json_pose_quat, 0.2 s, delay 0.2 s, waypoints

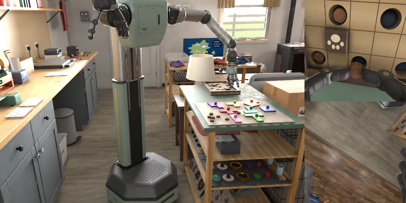R 430 -505 1295, 0 0 -100, 0 100 0, 126, tips 0 -75 145, 23 74 147, 0 74 147, -23 74 147. L 317 659 827, 11 -9 -99, -74 65 -14, 15, tips 0 18 129, 23 -96 135, 0 -15 131, -23 -95 136. Base. Camera 1276 -1068 1365, -69 64 -33, 69 73 -2
{"right": {"position": [0.430, -0.505, 1.295], "rotation": [0.001, 0.000, -1.000, 0.000], "gripper": 0.126, "thumb": [0.000, -0.075, 0.145], "index": [0.023, 0.074, 0.147], "middle": [0.000, 0.074, 0.147], "ring": [-0.023, 0.074, 0.147]}, "left": {"position": [0.317, 0.659, 0.827], "rotation": [0.029, -0.411, 0.909, -0.064], "gripper": 0.015, "thumb": [0.000, 0.018, 0.129], "index": [0.023, -0.096, 0.135], "middle": [0.000, -0.015, 0.131], "ring": [-0.023, -0.095, 0.136]}, "base": [0.000, 0.000, 0.000]}

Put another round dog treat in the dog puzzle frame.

{"right": {"rotation": [0.001, 0.000, -1.000, -0.001]}, "left": {"position": [0.315, 0.660, 0.816], "rotation": [0.032, -0.415, 0.907, -0.065], "gripper": 0.012, "thumb": [0.000, 0.016, 0.128], "index": [0.023, -0.097, 0.134], "middle": [0.000, -0.013, 0.129], "ring": [-0.023, -0.097, 0.134]}}
